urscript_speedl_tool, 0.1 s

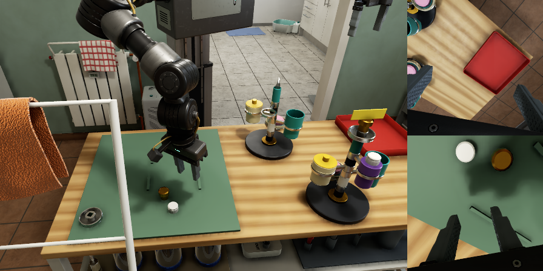R -42 547 597, 8 99 13, -83 0 56, 42. L 492 254 915, 0 100 0, 87 0 50, 110. Base. Camera 647, 0 58 81, 100 0 0

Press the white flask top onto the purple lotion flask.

speedl(in_tool([0.174, 0.022, 0.065, -0.03, -0.11, -0.24]), a=5) # right
rq_move(159) # right
speedl(in_tool([0.000, 0.000, 0.000, 0.00, 0.00, 0.00]), a=5) # left
rq_move(0) # left
set_base([0.000, 0.000, 0.00])
